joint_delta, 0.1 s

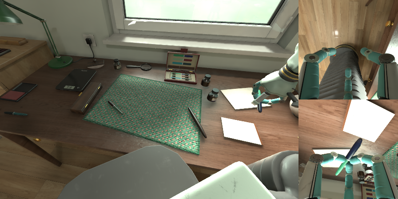R joints 94 110 -80 117 -131 116 106, 254 -589 869, 15 -10 -98, 74 67 4, 9, tips 0 -16 132, 10 7 131, -6 6 131. L joints 100 82 -80 126 -126 133 -4, 326 404 902, 0 0 -100, 100 0 0, 71, tips 0 44 147, 37 -22 147, -37 -22 147. Torso joints 215. Base. Head -23 46. Camera 96 -32 1252, 64 -27 -72, -39 -92 0

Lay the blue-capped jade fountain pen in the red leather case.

R481387500490484458391491t500503498i500498499m501497498 L499501500501501499501501t500500499i501499500m499499500 B500500500
